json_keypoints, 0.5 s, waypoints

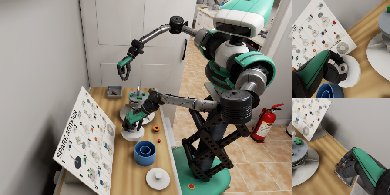R 588 -151 177, -7 20 -98, 95 31 -1, 0, tips 15 36 124, 16 58 126, 6 44 68, -10 41 60, -22 41 55. L 540 216 87, 1 1 -100, -100 0 -1, 30, tips 15 -22 125, 24 -68 125, 6 -67 125, -10 -43 56, -22 -42 51. Base. Camera 571 923 751, -10 -83 -56, -99 8 6
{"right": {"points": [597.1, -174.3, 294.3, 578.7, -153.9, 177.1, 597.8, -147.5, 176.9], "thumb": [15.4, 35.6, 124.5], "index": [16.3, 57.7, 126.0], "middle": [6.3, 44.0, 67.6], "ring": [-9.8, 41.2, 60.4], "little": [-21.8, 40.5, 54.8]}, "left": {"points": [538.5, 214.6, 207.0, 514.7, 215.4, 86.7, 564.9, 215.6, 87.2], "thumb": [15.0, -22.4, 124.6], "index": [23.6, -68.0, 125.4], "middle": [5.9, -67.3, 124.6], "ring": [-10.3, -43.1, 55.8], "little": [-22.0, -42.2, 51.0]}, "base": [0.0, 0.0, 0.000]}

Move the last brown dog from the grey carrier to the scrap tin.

{"right": {"points": [647.1, -258.3, 222.3, 630.4, -236.8, 105.0, 649.6, -231.2, 105.0], "thumb": [16.4, 43.4, 122.6], "index": [17.5, 49.2, 123.2], "middle": [6.3, 44.0, 65.5], "ring": [-9.8, 41.7, 58.9], "little": [-21.7, 40.5, 52.7]}, "left": {"points": [538.6, 214.7, 207.0, 522.1, 215.6, 86.9, 557.6, 215.7, 87.2], "thumb": [16.1, -39.6, 120.6], "index": [22.4, -56.3, 121.7], "middle": [5.8, -61.9, 123.3], "ring": [-10.5, -43.4, 55.4], "little": [-21.3, -41.4, 50.7]}}
